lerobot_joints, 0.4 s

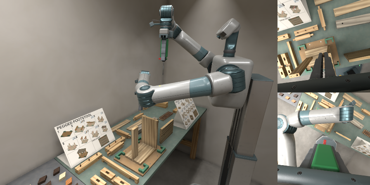R joints 126 3 -80 88 126 -100 93, 438 99 727, 0 1 -100, -2 -100 -1, 42. L joints 76 17 -79 98 71 -99 52, 605 16 332, 10 3 -99, -45 -89 -7, 6. Torso joints 930. Base. Camera 305 1106 823, 27 -91 -31, -96 -28 1
{"right_j1.pos": 126.3, "right_j2.pos": 3.3, "right_j3.pos": -80.1, "right_j4.pos": 88.1, "right_j5.pos": 126.0, "right_j6.pos": -100.4, "right_j7.pos": 92.9, "right_grip.pos": 33, "left_j1.pos": 76.2, "left_j2.pos": 16.5, "left_j3.pos": -79.5, "left_j4.pos": 97.8, "left_j5.pos": 71.5, "left_j6.pos": -98.5, "left_j7.pos": 51.5, "left_grip.pos": 5, "t1.pos": 930.1, "forward.pos": 0.0, "left.pos": 0.0, "turn_left.pos": 0.0}

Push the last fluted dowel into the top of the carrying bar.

{"right_j1.pos": 126.4, "right_j2.pos": 3.2, "right_j3.pos": -80.1, "right_j4.pos": 88.0, "right_j5.pos": 126.1, "right_j6.pos": -100.5, "right_j7.pos": 92.9, "right_grip.pos": 25, "left_j1.pos": 76.6, "left_j2.pos": 29.7, "left_j3.pos": -77.5, "left_j4.pos": 107.6, "left_j5.pos": 74.2, "left_j6.pos": -99.3, "left_j7.pos": 51.1, "left_grip.pos": 0, "t1.pos": 930.1, "forward.pos": 0.0, "left.pos": -0.1, "turn_left.pos": 0.0}
